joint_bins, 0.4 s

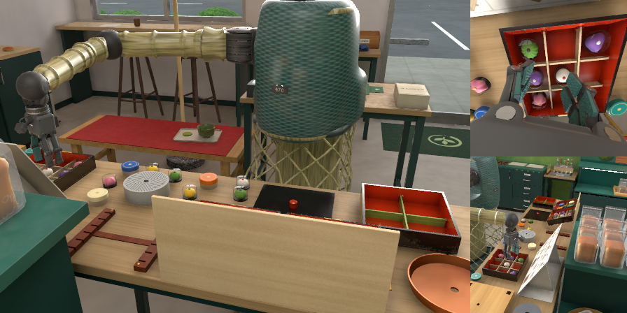R joints 91 69 84 91 -90 -85 31, 750 -549 928, 0 -1 -100, -16 -99 1, 62. Torso joints 652. Base. Camera 1460 552 1460, -78 -46 -42, -50 87 -1

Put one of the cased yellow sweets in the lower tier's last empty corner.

127 136 127 180 122 129 97 140 129 128 128 128
